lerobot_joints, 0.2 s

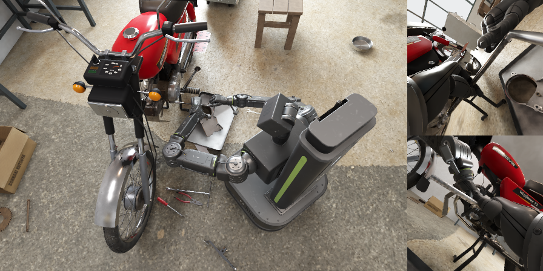R joints 37 31 -57 91 -13 11 63, 568 18 248, 46 71 -54, 33 43 84, 0, tips 53 82 65, 19 37 47, 4 41 53, -11 36 39, -24 37 43. L joints 81 41 -97 101 30 -36 44, 611 77 256, 42 -1 -91, -67 67 -32, 0, tips 10 -44 99, 18 -22 94, 5 -38 50, -8 -36 47, -18 -35 43. Torso joints 36. Base. Camera -214 489 1551, 42 -22 -88, -57 -82 -7
{"right_j1.pos": 36.8, "right_j2.pos": 31.5, "right_j3.pos": -56.8, "right_j4.pos": 90.8, "right_j5.pos": -13.4, "right_j6.pos": 10.5, "right_j7.pos": 62.6, "right_grip.pos": 0, "right_thumb_x.pos": 52.7, "right_thumb_y.pos": 82.1, "right_thumb_z.pos": 65.0, "right_index_x.pos": 18.9, "right_index_y.pos": 37.2, "right_index_z.pos": 46.9, "right_middle_x.pos": 4.1, "right_middle_y.pos": 41.0, "right_middle_z.pos": 52.7, "right_ring_x.pos": -10.9, "right_ring_y.pos": 35.6, "right_ring_z.pos": 39.1, "right_little_x.pos": -24.4, "right_little_y.pos": 37.4, "right_little_z.pos": 42.7, "left_j1.pos": 81.0, "left_j2.pos": 40.8, "left_j3.pos": -97.3, "left_j4.pos": 100.9, "left_j5.pos": 30.1, "left_j6.pos": -36.2, "left_j7.pos": 44.0, "left_grip.pos": 0, "left_thumb_x.pos": 10.0, "left_thumb_y.pos": -44.2, "left_thumb_z.pos": 99.4, "left_index_x.pos": 18.2, "left_index_y.pos": -22.0, "left_index_z.pos": 94.4, "left_middle_x.pos": 4.6, "left_middle_y.pos": -38.5, "left_middle_z.pos": 49.9, "left_ring_x.pos": -8.3, "left_ring_y.pos": -36.2, "left_ring_z.pos": 46.7, "left_little_x.pos": -18.3, "left_little_y.pos": -35.2, "left_little_z.pos": 42.7, "t1.pos": 35.6, "forward.pos": 0.0, "left.pos": 0.0, "turn_left.pos": 0.0}

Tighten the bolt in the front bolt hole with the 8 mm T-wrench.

{"right_j1.pos": 37.1, "right_j2.pos": 31.3, "right_j3.pos": -57.0, "right_j4.pos": 90.5, "right_j5.pos": -13.4, "right_j6.pos": 10.6, "right_j7.pos": 62.7, "right_grip.pos": 0, "right_thumb_x.pos": 53.3, "right_thumb_y.pos": 80.5, "right_thumb_z.pos": 66.8, "right_index_x.pos": 19.1, "right_index_y.pos": 39.7, "right_index_z.pos": 46.9, "right_middle_x.pos": 4.1, "right_middle_y.pos": 42.3, "right_middle_z.pos": 48.8, "right_ring_x.pos": -11.1, "right_ring_y.pos": 38.0, "right_ring_z.pos": 38.2, "right_little_x.pos": -24.7, "right_little_y.pos": 38.6, "right_little_z.pos": 42.0, "left_j1.pos": 81.3, "left_j2.pos": 41.0, "left_j3.pos": -97.5, "left_j4.pos": 100.7, "left_j5.pos": 30.7, "left_j6.pos": -35.6, "left_j7.pos": 43.5, "left_grip.pos": 0, "left_thumb_x.pos": 19.4, "left_thumb_y.pos": -79.4, "left_thumb_z.pos": 71.2, "left_index_x.pos": 23.3, "left_index_y.pos": -1.7, "left_index_z.pos": 72.1, "left_middle_x.pos": 5.2, "left_middle_y.pos": -37.8, "left_middle_z.pos": 52.2, "left_ring_x.pos": -8.4, "left_ring_y.pos": -36.4, "left_ring_z.pos": 47.3, "left_little_x.pos": -18.0, "left_little_y.pos": -35.2, "left_little_z.pos": 42.7, "t1.pos": 35.6, "forward.pos": 0.0, "left.pos": 0.0, "turn_left.pos": 0.0}
